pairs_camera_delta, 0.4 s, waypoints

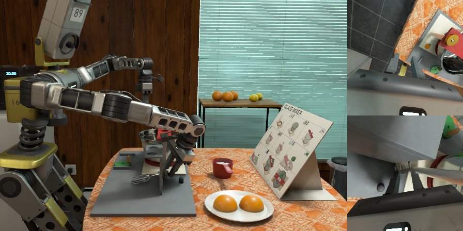R -16 204 1204, -44 81 40, -43 -58 69, 30. L -139 -41 1569, -1 98 19, 27 18 -94, 32. Base. Camera 1227, 1 -98 -19

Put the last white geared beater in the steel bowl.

R: position x=+0 y=-2 z=+0 grip=-30 | L: position x=+0 y=+0 z=+0 | base forward=+0 left=+0 turn_left=+0.0
